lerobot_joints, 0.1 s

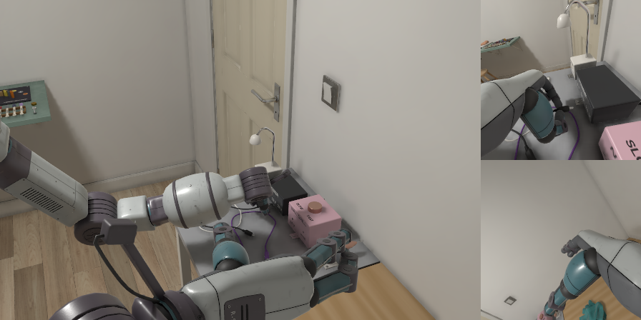R joints 33 68 3 121 -95 44 -101, 628 -306 612, 30 92 -26, 95 -31 2, 119, tips 21 -14 152, 30 130 154, 6 130 155. L joints 37 18 -3 77 -26 -99 112, 722 529 34, 30 17 -94, 44 -90 -3, 0, tips 24 -42 133, 27 -70 135, 8 -55 78. Torso joints 551. Base. Camera 540 -753 994, 8 85 -51, 99 -10 -1
{"right_j1.pos": 32.9, "right_j2.pos": 68.0, "right_j3.pos": 3.2, "right_j4.pos": 121.4, "right_j5.pos": -94.8, "right_j6.pos": 44.0, "right_j7.pos": -100.8, "right_grip.pos": 100, "right_thumb_x.pos": 21.3, "right_thumb_y.pos": -13.6, "right_thumb_z.pos": 151.9, "right_index_x.pos": 29.9, "right_index_y.pos": 129.6, "right_index_z.pos": 153.6, "right_middle_x.pos": 5.8, "right_middle_y.pos": 130.2, "right_middle_z.pos": 154.5, "left_j1.pos": 36.7, "left_j2.pos": 17.8, "left_j3.pos": -2.8, "left_j4.pos": 77.2, "left_j5.pos": -25.9, "left_j6.pos": -99.5, "left_j7.pos": 112.4, "left_grip.pos": 0, "left_thumb_x.pos": 24.2, "left_thumb_y.pos": -42.5, "left_thumb_z.pos": 132.7, "left_index_x.pos": 27.4, "left_index_y.pos": -70.1, "left_index_z.pos": 135.2, "left_middle_x.pos": 8.5, "left_middle_y.pos": -55.5, "left_middle_z.pos": 78.2, "t1.pos": 550.6, "forward.pos": 0.0, "left.pos": 0.0, "turn_left.pos": 0.0}

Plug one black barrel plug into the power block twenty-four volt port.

{"right_j1.pos": 33.0, "right_j2.pos": 67.9, "right_j3.pos": 3.1, "right_j4.pos": 121.4, "right_j5.pos": -94.8, "right_j6.pos": 44.0, "right_j7.pos": -100.8, "right_grip.pos": 100, "right_thumb_x.pos": 21.2, "right_thumb_y.pos": -13.5, "right_thumb_z.pos": 151.9, "right_index_x.pos": 30.0, "right_index_y.pos": 129.5, "right_index_z.pos": 153.6, "right_middle_x.pos": 5.7, "right_middle_y.pos": 130.2, "right_middle_z.pos": 154.5, "left_j1.pos": 36.8, "left_j2.pos": 17.8, "left_j3.pos": -2.9, "left_j4.pos": 77.0, "left_j5.pos": -25.9, "left_j6.pos": -99.3, "left_j7.pos": 112.5, "left_grip.pos": 0, "left_thumb_x.pos": 25.3, "left_thumb_y.pos": -46.6, "left_thumb_z.pos": 130.8, "left_index_x.pos": 28.2, "left_index_y.pos": -65.0, "left_index_z.pos": 132.2, "left_middle_x.pos": 8.4, "left_middle_y.pos": -56.4, "left_middle_z.pos": 78.2, "t1.pos": 550.6, "forward.pos": -0.1, "left.pos": -0.1, "turn_left.pos": 0.0}
